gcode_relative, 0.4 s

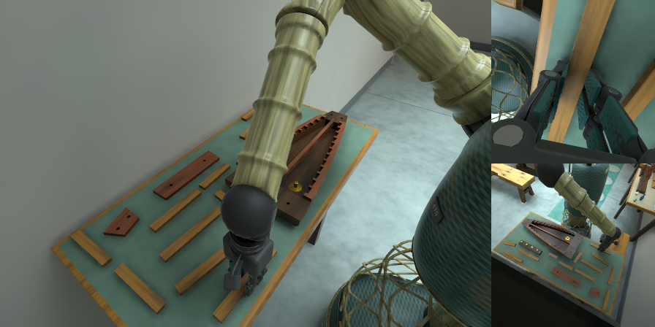R 564 214 23, 0 0 -100, 93 -37 0, 23. Base. Camera 492 467 587, 22 -71 -67, -96 -29 0

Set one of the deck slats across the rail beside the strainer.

G91 G1 X0.3 Y-2.0 Z12.2 A0.0 B0.1 C-0.5 S0.0
